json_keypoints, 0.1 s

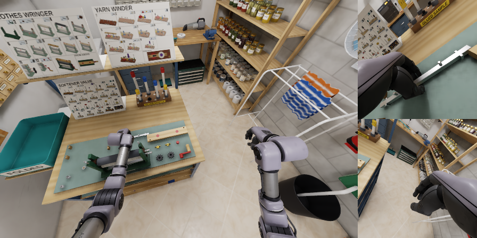R 490 -356 291, 5 -2 -100, 99 -14 5, 16, tips 15 31 124, 22 63 125, 5 62 125, -11 40 66, -27 38 59. L 630 377 28, -1 0 -100, -97 -25 0, 26, tips 15 -26 124, 22 -67 125, 5 -67 125, -11 -40 67, -27 -38 60. Base. Head 0 55. Camera 232 0 852, 57 0 -82, 0 -100 0
{"right": {"points": [483.8, -353.4, 411.2, 471.9, -353.7, 290.5, 507.3, -358.6, 292.3], "thumb": [15.1, 31.4, 124.5], "index": [21.8, 62.5, 125.4], "middle": [5.0, 61.9, 124.8], "ring": [-11.3, 39.7, 66.3], "little": [-27.1, 37.7, 59.0]}, "left": {"points": [631.1, 376.3, 148.0, 608.2, 370.9, 28.1, 652.6, 382.5, 27.9], "thumb": [14.8, -26.3, 123.9], "index": [22.3, -67.0, 125.5], "middle": [5.0, -67.4, 125.5], "ring": [-11.3, -39.9, 66.5], "little": [-27.0, -37.6, 60.0]}, "base": [0.0, 0.0, 0.000], "head": [0.002, 0.961]}

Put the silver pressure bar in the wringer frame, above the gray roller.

{"right": {"thumb": [15.0, 31.4, 124.8], "index": [21.4, 62.5, 125.4], "middle": [5.0, 62.4, 125.6], "ring": [-11.4, 39.6, 66.2], "little": [-27.5, 38.2, 58.9]}, "left": {"points": [631.0, 376.4, 148.1, 610.1, 371.6, 28.2, 650.5, 382.2, 28.0], "thumb": [14.8, -28.3, 124.9], "index": [22.3, -63.0, 125.5], "middle": [5.0, -63.4, 125.5], "ring": [-11.3, -40.2, 66.9], "little": [-27.0, -37.6, 60.4]}, "base": [-0.2, 0.0, 0.000]}
